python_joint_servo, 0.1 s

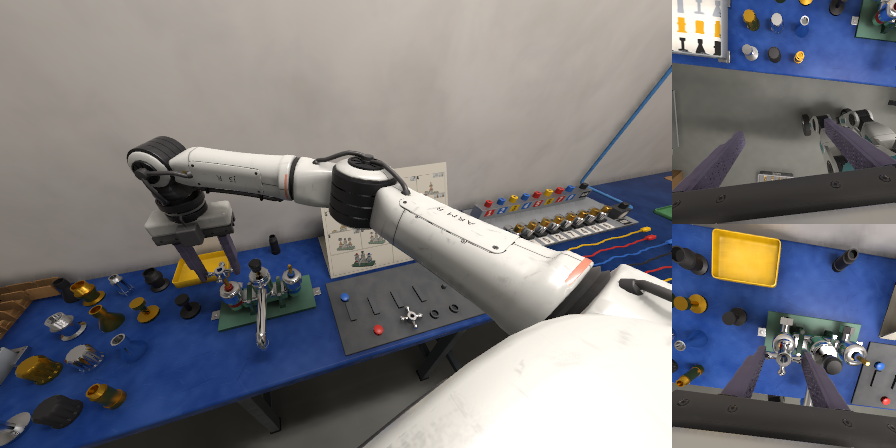R joints 87 -3 -82 52 -98 95 -111, 548 25 169, 0 0 -100, -25 -97 0, 58. L joints 111 80 -81 122 -70 113 -134, 320 360 311, 0 0 -100, 0 -100 0, 128. Torso joints 373. Base. Head -30 40. Camera 144 -42 572, 66 -38 -64, -50 -87 0
right.servo_j([1.517, -0.049, -1.423, 0.914, -1.706, 1.660, -1.936])
right.gripper.move(0.058)
left.servo_j([1.939, 1.401, -1.412, 2.127, -1.223, 1.972, -2.337])
left.gripper.move(0.128)
torso.move(0.373)
base.move(0.000, 0.000, 0.000)
head.move(-0.521, 0.699)

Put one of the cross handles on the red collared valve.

right.servo_j([1.509, -0.048, -1.427, 0.915, -1.710, 1.651, -1.935])
right.gripper.move(0.053)
head.move(-0.519, 0.699)
